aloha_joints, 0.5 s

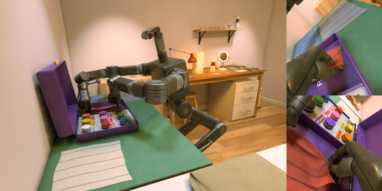R joints 104 10 -87 55 115 -67 -50, 624 44 30, 1 0 -100, 1 100 0, 0, tips 17 40 124, 25 54 126, 6 52 124, -10 42 58, -21 41 53. L joints 107 45 -92 113 108 -55 -26, 442 61 30, 0 0 -100, 0 100 0, 0, tips 11 -41 125, 16 -55 126, 7 -44 66, -10 -42 58, -22 -41 52. Torso joints 132. Base. Camera 593 1094 440, -29 -91 -31, -95 32 -4
[1.872, 0.781, -1.600, 1.981, 1.879, -0.967, -0.462, 0.00, 0.011, -0.041, 0.125, 0.016, -0.055, 0.126, 0.007, -0.044, 0.066, -0.010, -0.042, 0.058, -0.022, -0.041, 0.052, 1.813, 0.174, -1.511, 0.961, 2.001, -1.164, -0.868, 0.00, 0.017, 0.040, 0.124, 0.025, 0.054, 0.126, 0.006, 0.052, 0.124, -0.010, 0.042, 0.058, -0.021, 0.041, 0.053, 0.132, 0.000, 0.000, 0.000]

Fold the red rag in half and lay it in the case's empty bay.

[1.868, 0.803, -1.596, 1.986, 1.886, -0.976, -0.479, 0.17, 0.015, -0.025, 0.124, 0.015, -0.069, 0.126, 0.007, -0.044, 0.074, -0.010, -0.041, 0.063, -0.021, -0.040, 0.058, 1.815, 0.152, -1.508, 0.943, 1.997, -1.164, -0.862, 0.30, 0.015, 0.025, 0.124, 0.024, 0.068, 0.125, 0.006, 0.069, 0.125, -0.010, 0.040, 0.066, -0.021, 0.040, 0.058, 0.132, 0.000, 0.000, 0.000]
